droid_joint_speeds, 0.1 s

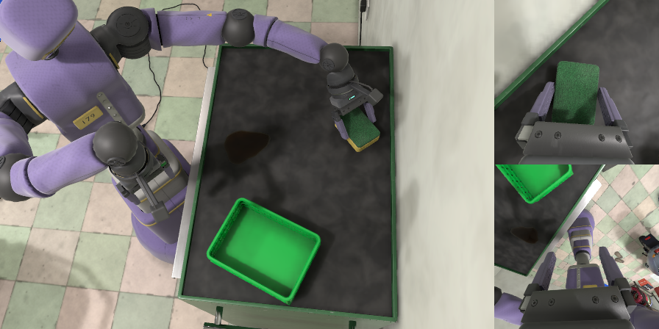R joints 117 8 -81 64 -73 111 -118, 378 2 1199, 0 0 -100, 0 -100 0, 68. L joints 72 62 -65 42 101 -54 144, 473 459 995, 62 -7 -78, -12 -99 0, 68. Torso joints 411. Camera 771 26 1950, -38 17 -91, 62 78 -11

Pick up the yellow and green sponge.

[0.00, 0.00, 0.00, 0.00, 0.00, 0.00, 0.00, 0.00, -0.02, -0.05, 0.01, -0.09, 0.02, 0.01, -0.07, 0.04, 0.000]
